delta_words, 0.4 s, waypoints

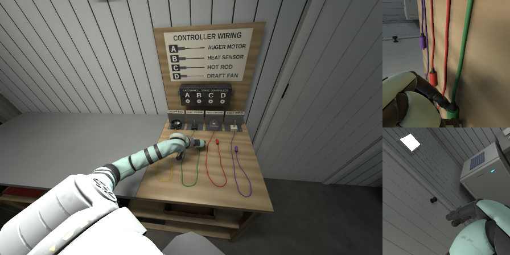R 497 94 32, 2 12 99, 97 25 -5, 81, tips 13 -10 103, 18 89 104, 3 90 105. L 18 547 496, 3 69 72, -100 0 4, 4, tips 13 -28 105, 13 -54 106, 5 -36 62. Base. Head 36 37. Camera 559, -3 65 76, 100 5 0

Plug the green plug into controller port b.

R left 1 tipaway 0 L right 1 up 6 away 1 tipaway 0 close 4t501490496i502511496m500500495 B500500500 E499500
